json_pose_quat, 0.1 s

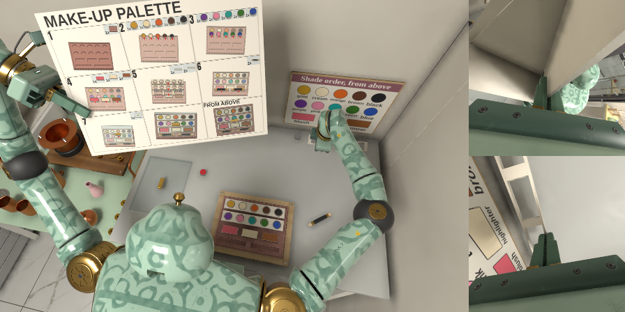R 702 -324 73, 28 1 -96, -96 1 -28, 2. L 407 247 495, -9 -80 -59, -83 -27 49, 3. Base. Camera 94 -172 935, 50 15 -86, 20 -98 -5
{"right": {"position": [0.702, -0.324, 0.073], "rotation": [0.103, -0.698, 0.702, -0.098], "gripper": 0.002}, "left": {"position": [0.407, 0.247, 0.495], "rotation": [0.417, 0.777, -0.436, 0.178], "gripper": 0.003}, "base": [0.000, 0.000, 0.000]}

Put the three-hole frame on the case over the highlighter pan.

{"right": {"position": [0.652, -0.288, 0.077], "rotation": [0.086, -0.705, 0.699, -0.080], "gripper": 0.000}, "left": {"position": [0.407, 0.248, 0.497], "rotation": [0.422, 0.773, -0.436, 0.184], "gripper": 0.000}}
